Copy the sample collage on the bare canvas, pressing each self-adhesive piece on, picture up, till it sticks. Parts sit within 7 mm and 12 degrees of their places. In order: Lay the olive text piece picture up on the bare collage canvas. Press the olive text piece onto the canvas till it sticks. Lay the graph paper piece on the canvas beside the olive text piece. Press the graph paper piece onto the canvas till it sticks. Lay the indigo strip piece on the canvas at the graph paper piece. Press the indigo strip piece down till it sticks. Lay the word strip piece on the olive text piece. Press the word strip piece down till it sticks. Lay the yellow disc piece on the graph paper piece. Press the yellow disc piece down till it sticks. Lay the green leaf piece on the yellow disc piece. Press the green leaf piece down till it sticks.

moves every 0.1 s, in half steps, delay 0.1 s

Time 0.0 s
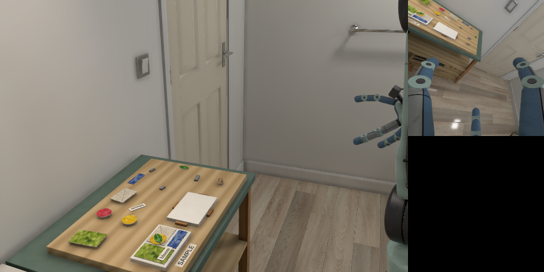C522 R603598495431551552556492582142t500418647i571541647m429541647e591513419

hold
B500499501
B501496503
B503491507
B505486511
B506481514
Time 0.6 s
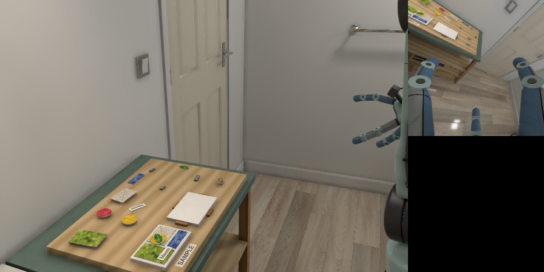C522 R602598496431551551555492583142t500418647i571541647m429541647e591513421

B508478517
B509475520
B510471522
B510469524
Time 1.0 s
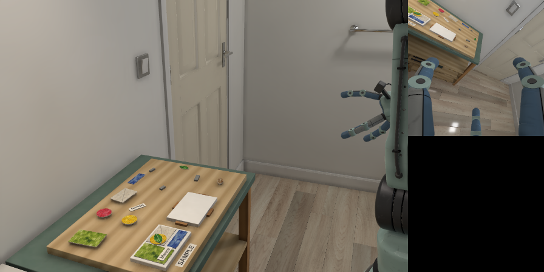C522 R597598507428551548551492586142t500418647i571541647m429541647e589513431

B511467526
B512465528
B513463528
B514462529
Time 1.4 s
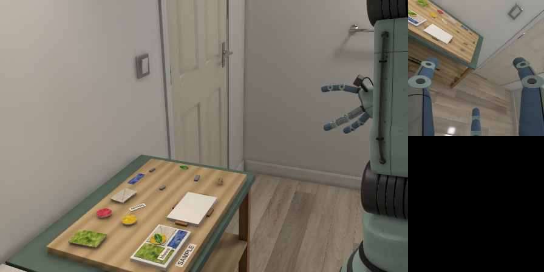C522 R588598522425551542544492589142t500418647i571541647m429541647e586513446

B513463529
B513464528
B512465527
B512466526
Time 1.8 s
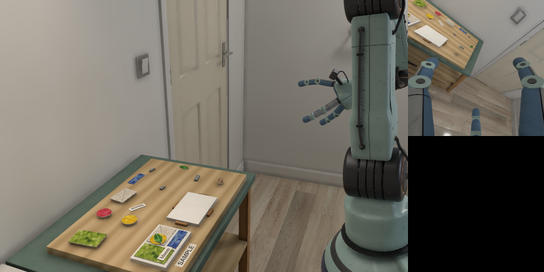C522 R576598540421551535536492593142t500418647i571541647m429541647e581513463

B511468525
B510471524
B509474521
B508477518
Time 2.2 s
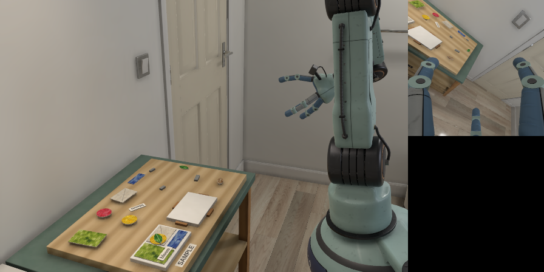C522 R564598553419551529529492595142t500418647i571541647m429541647e575513477

B506480515
B505485512
B504489508
B502494505
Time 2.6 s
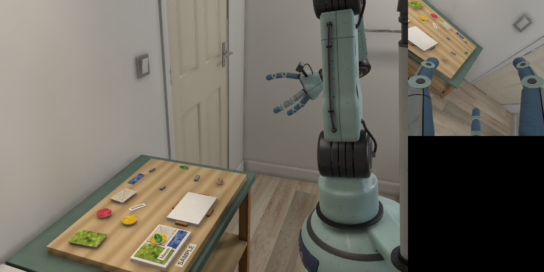C522 R557598561418551525524492597142t500418647i571541647m429541647e571513486

hold
hold
hold
hold
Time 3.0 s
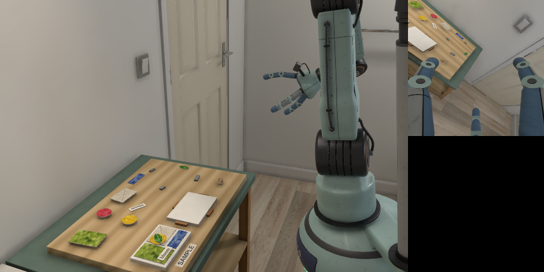C522 R555598562417551524524492597142t500418647i571541647m429541647e570513487

hold
hold
hold
R494506499500496497500t500508500i493496500m507496500
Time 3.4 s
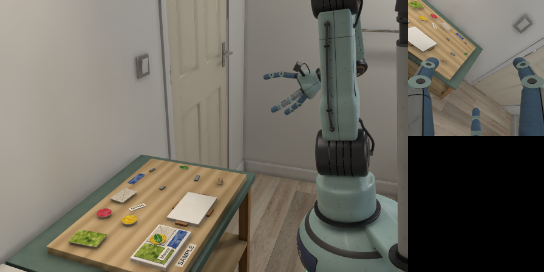C522 R555598562417551524524492597142t500418647i571541647m429541647e570513487

R484516499501488492500t500512500i490494500m510494500
R471530494504478485500t500511500i490494500m510494500
R457542490505468476500t500509499i491495499m509495499
R445554486509456468500t500506500i491495500m509495500
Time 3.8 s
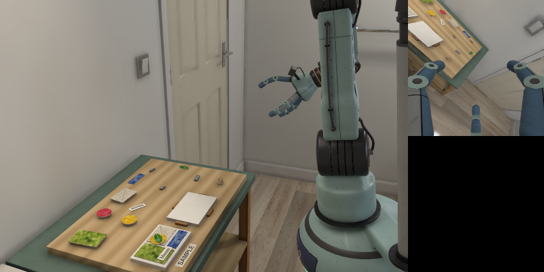C522 R551603561420557516511489599124t500430647i560535647m440535647e570514489

R434562482515446464500t500505500i490495500m510495500
R432566479520438463500t500505500i490494500m510494500
R430564477522434463500t500507500i490494500m510494500
R429558478526432468500t500508500i490494500m510494500
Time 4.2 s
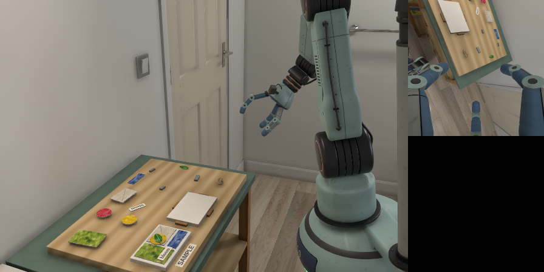C522 R537617556436577492465480592101t500437647i549528647m451528647e566515493

R424554479528430471500t500508500i496498500m504498500
R422550479531430474500t500508500i496498500m504498500
R419544478532428479500t500508500i497498500m503498500
R415538476532428483500t500499500i499499500m501499500
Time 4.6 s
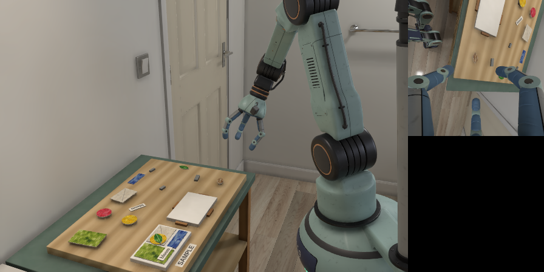C522 R523628552459590484425476561086t500446647i543525647m457525647e559517495

R411534474532430486500t500502500i493496499m507496499
R406528471533430490500t500505500i499499500m501499500
R402524466532430496500t500504500i496498500m504498500
R402518459530434500500t500504500i502501500m498501500
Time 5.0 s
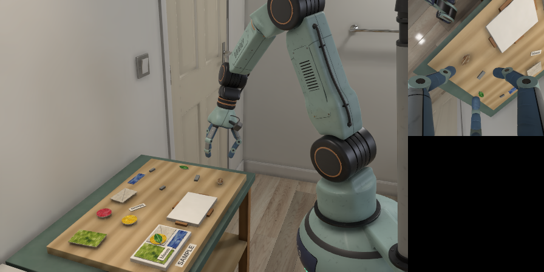C522 R502637546479597491402479499075t500451647i538522646m462522646e550519495

R401514452528436501500
R398510444528436504500
R398508437526438505500
R403504430524442509500
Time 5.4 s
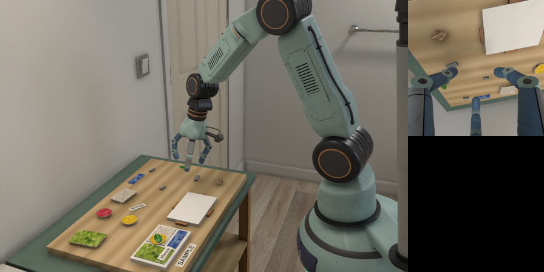C522 R482640537481598501413483454076t500453647i540523647m460523647e543521491

R401502422523442510500
R405498414521442512500
R410496407520444513500
R417492402518446514500
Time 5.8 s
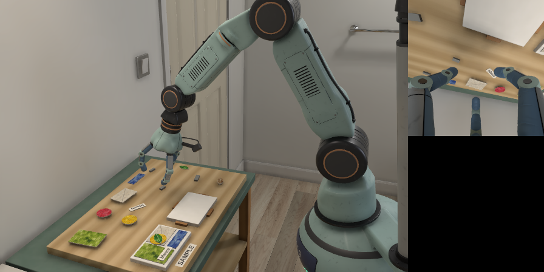C522 R461641521473596508443490419076t500454647i540523646m460523646e537523486

R419492396518448514500
R422492389515450514500
R428494387513452510500
R427500382509452506500
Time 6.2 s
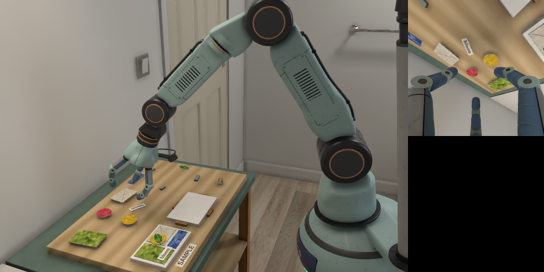C522 R442639499461592508479499402076t500454647i540523646m460523646e533525480

R430508383508454497500
R430528397506462481500
R436548421504472462500
R455556456502484453500
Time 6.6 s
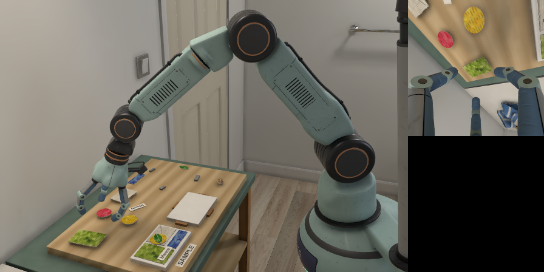C522 R425643472467595500516506401076t500454647i540523646m460523646e521533473

R479550488501496454500
R494536502501500464500
R500520503499500478500
R503508500499500488500
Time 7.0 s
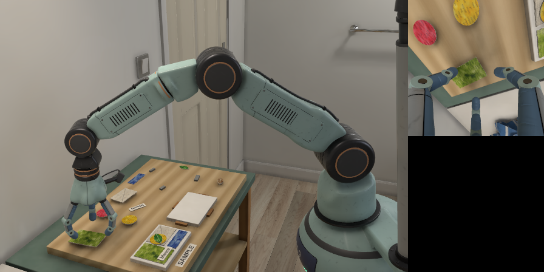C522 R421652469497600500521501402076t500454647i540523646m460523646e504552471

hold
hold
R498500501
R498504504501502502500
R498506507501506502500
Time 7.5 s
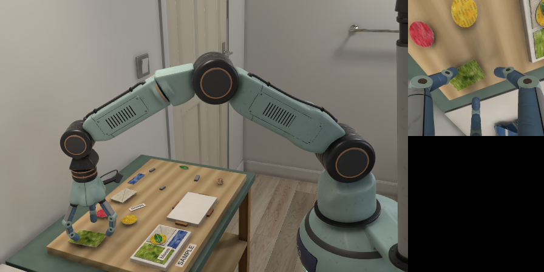C522 R421653469500600500521500402076t500454647i540523646m460523646e502555471

R496506508498506501500
R496508505498504501500
R498512504
R500512500
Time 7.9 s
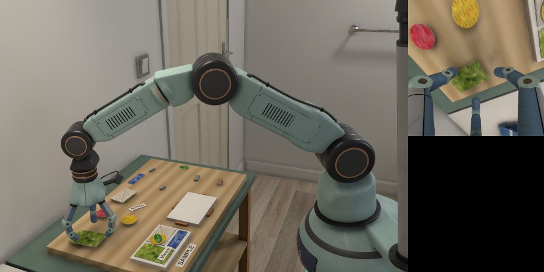C522 R421654470499600500517500402076t500454647i540523646m460523646e501556472

R500512500
R500512500
R500510500
R500510500
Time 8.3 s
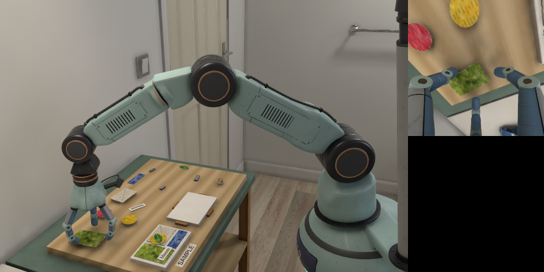C522 R421657470499600500517500402076t500454647i540523646m460523646e500557472

R500512500
R500512500
R500512500
R500512500
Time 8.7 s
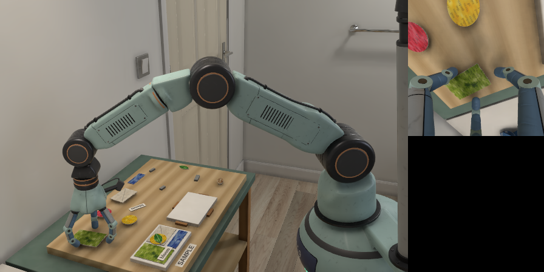C522 R421660470499600500517500402076t500454647i540523646m460523646e500558472

R500510500
R500510500
R500512500
R500500500
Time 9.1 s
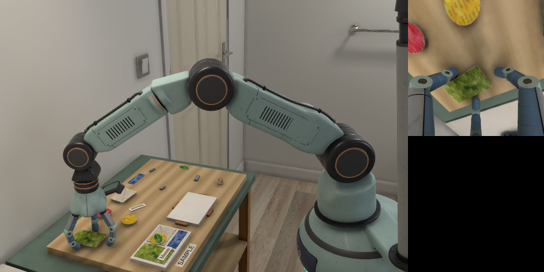C522 R421662470499600500517500402076t500454647i540523646m460523646e499559472

hold
hold
hold
hold
hold
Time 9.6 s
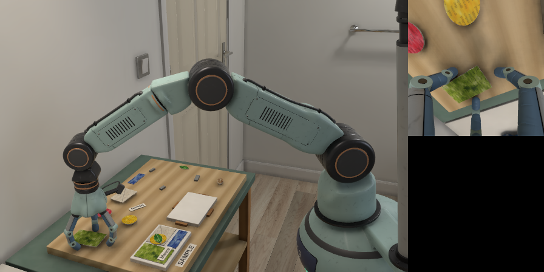C522 R421662470499600500517500402076t500454647i540523646m460523646e499559472

R500496500t500502500i498499501m502499500
R500492500502500499500t500512500i490494500m510494500
Rt500512500
Rt500512500i489494500m510494500
Rt500501500i499500500m501500500
